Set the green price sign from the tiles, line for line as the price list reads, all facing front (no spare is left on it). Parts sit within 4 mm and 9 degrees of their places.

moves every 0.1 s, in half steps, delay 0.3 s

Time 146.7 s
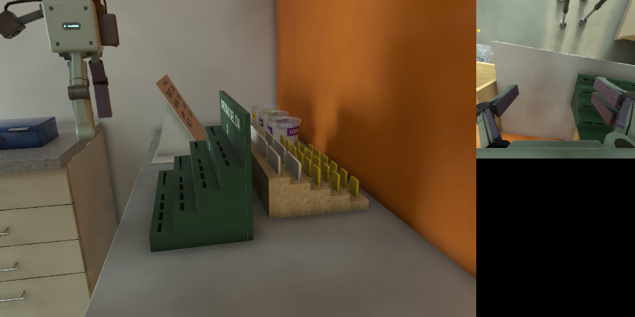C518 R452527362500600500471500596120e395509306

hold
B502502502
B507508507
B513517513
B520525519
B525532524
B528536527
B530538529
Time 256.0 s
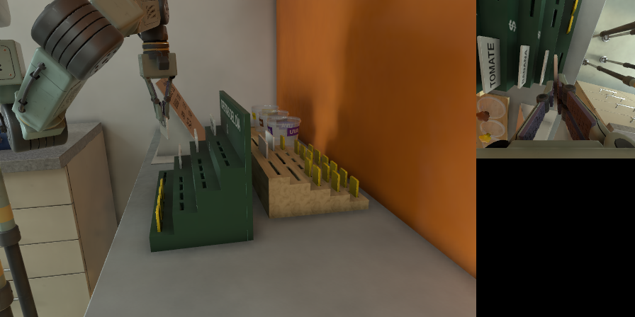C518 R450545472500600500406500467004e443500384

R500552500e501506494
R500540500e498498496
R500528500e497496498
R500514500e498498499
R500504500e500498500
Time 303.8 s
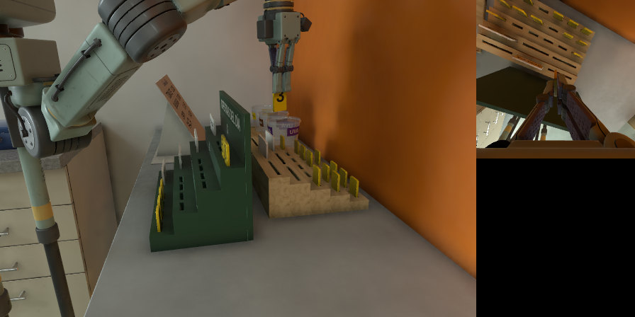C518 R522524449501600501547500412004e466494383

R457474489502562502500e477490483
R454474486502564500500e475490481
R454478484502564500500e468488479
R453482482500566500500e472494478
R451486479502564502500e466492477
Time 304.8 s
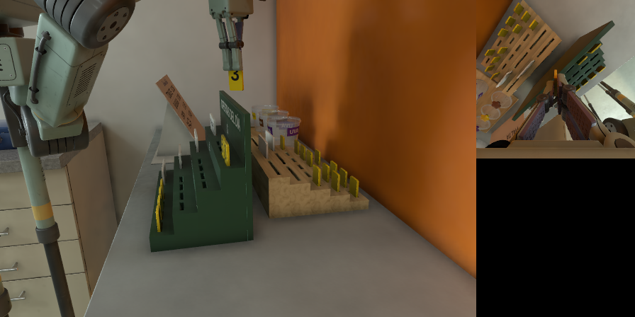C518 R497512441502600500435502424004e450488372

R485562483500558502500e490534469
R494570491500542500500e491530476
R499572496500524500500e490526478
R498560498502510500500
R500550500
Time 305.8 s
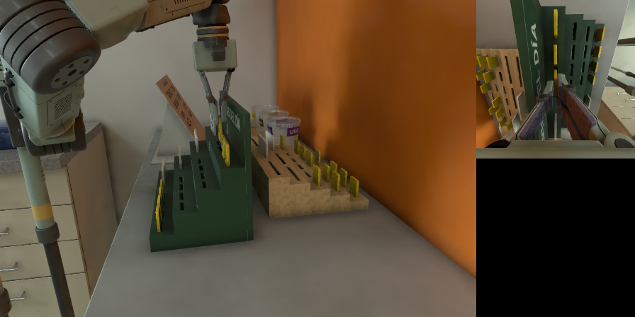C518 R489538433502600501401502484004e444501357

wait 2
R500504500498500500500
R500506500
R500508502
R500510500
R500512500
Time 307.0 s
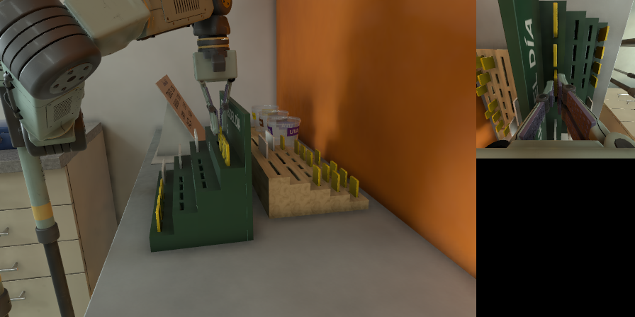C518 R489542433502600500401502484004e444503357

R500510500
R500510500
hold
R500500500
hold
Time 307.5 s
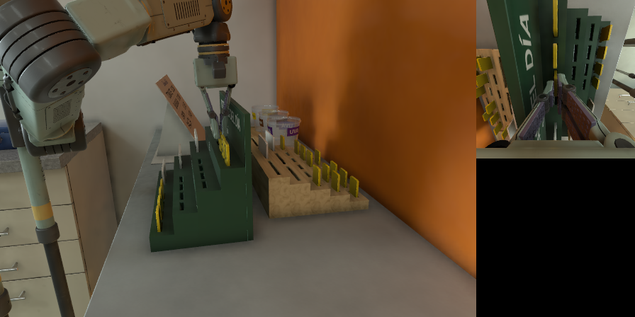C518 R489545433503600500401503484004e444504356

hold
hold
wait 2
R500500500500500500510
hold
hold
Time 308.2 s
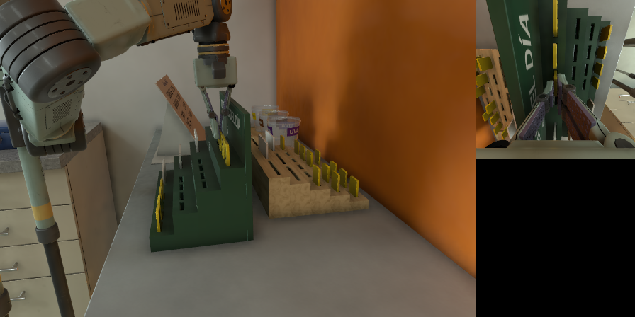C518 R489545433503600500401503484004e444504356

hold
hold
R500498500
R500494500
R500480500
R500464498500498500500
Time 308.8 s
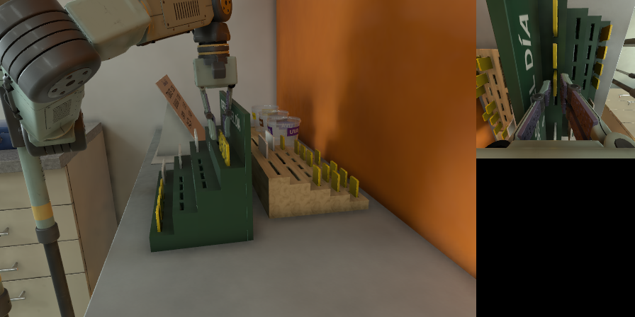C518 R489545433503600500401503484016e444504356

R501444496500488500500
R504426491500476500500
R509422475498460500500
R517428459498446500500
R526446442498440502500e499506496
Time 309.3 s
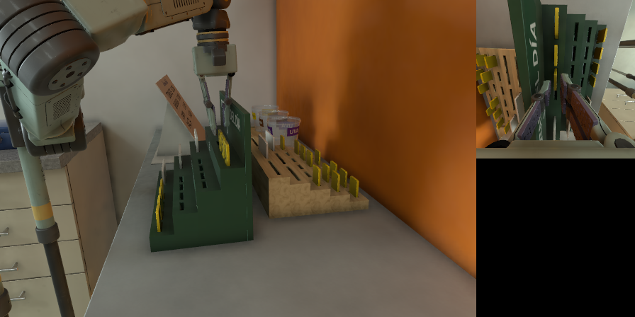C518 R489538433503600500402503481016e443501357

R534464434498438502500e485498493
R539484433498438500500e484500490
R544496436498438500500e485500493
R550506439496436499500e489498496
R553512450496438499500e500502500
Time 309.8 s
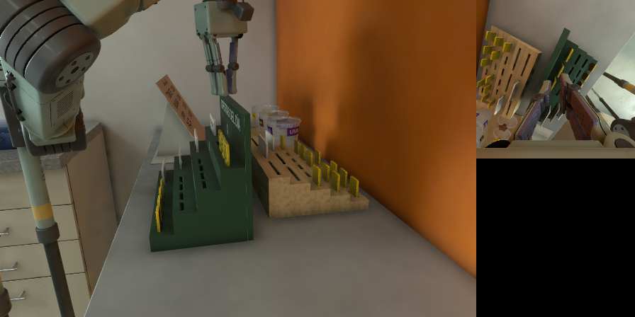C518 R494521421502600501422502438016e443501357

R559516461498438500500e513502505
R566520469498438500500e520502510
R567520483498438498500e536508516
R568518498498438498500e551520521
R569516512498438498500e553510530
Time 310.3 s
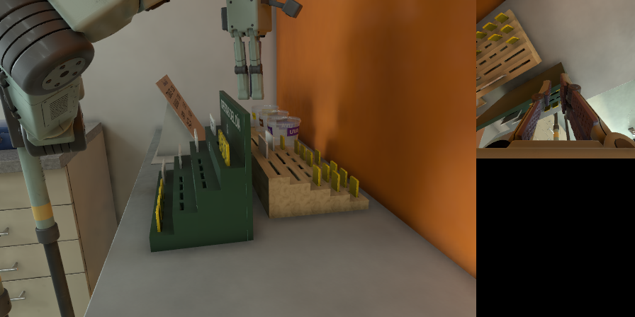C518 R506522407502600500464501407016e443501357

R567514522496438497500e546494536
R565510532496438497500e549496541
R562508538498438498500
R560510543498438498500
R557510549498438498500
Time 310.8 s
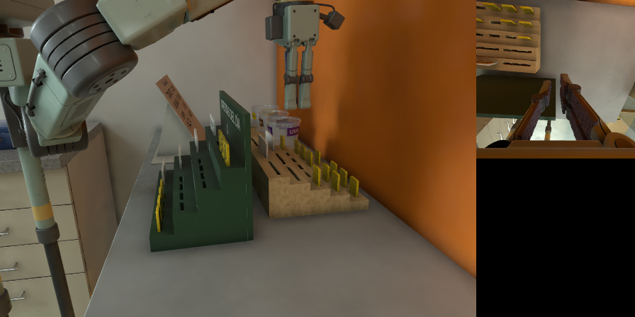C518 R526527406501600500527500404016e455503364

R554508552498438498500
R556510557498436500500
R557514559498438500500
R555518561498438498500
R555524561498438498500
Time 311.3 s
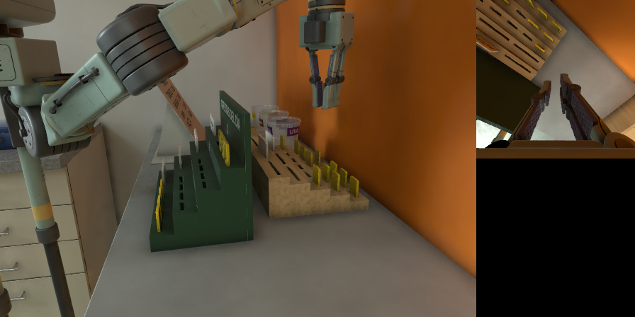C518 R542529418502600500575499434016e469505377

R555530561498438498500
R554544556500440498500
R549556547500446498500
R537562530498466498500
R523560517498486498500
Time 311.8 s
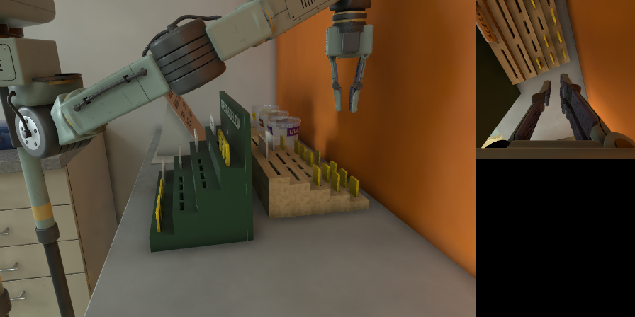C518 R556534433501600500599499487016e482508395

R511546506
R504532503
R500516502
R500506500
hold
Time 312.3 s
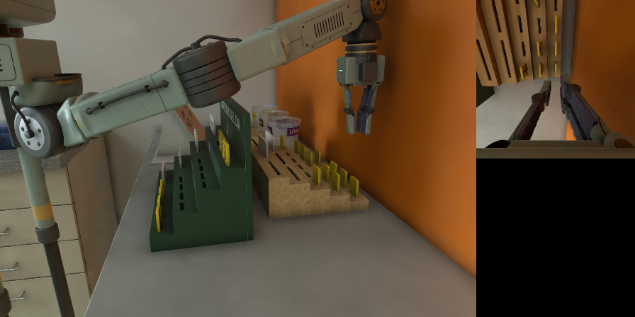C518 R565549440501600500599499513016e487515402

hold
hold
Re496484499
Re490466500
Re487456503
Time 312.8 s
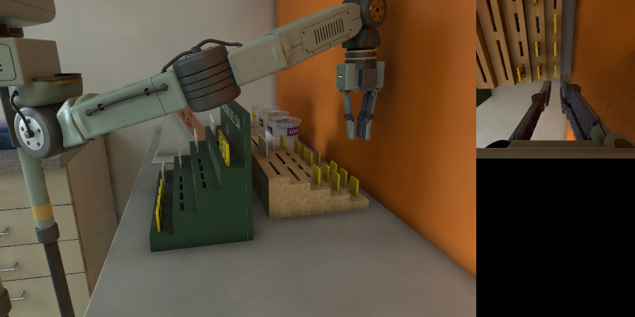C518 R565551440502600500599498513016e487516401

Re485456505
Re486458509
Re485458511
Re485460513
Re486462518
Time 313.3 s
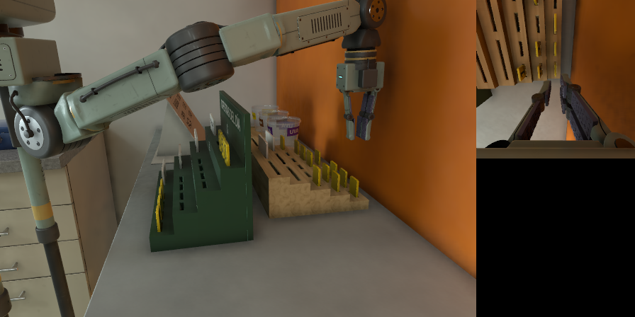C518 R565551440502600500599498513016e484508402

R500500500e488468518
Re492480511
hold
hold
R500514500e504512491
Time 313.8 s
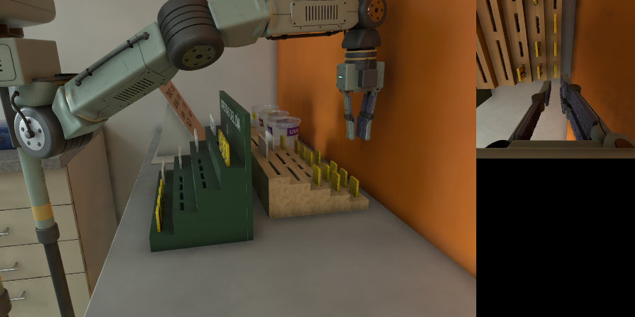C518 R565551440502600500599498513016e481498406

R500528500e508524481
R500544500e509532475
R500552500e509536475
R500560498e512544474
R500562500e511542478
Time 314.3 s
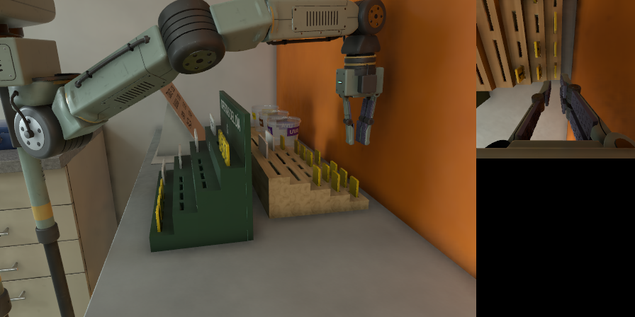C518 R565554440502600500599498513016e481500404

R500558500
R500552500502498500500
R500542500
R500536500500500500500
R500526500
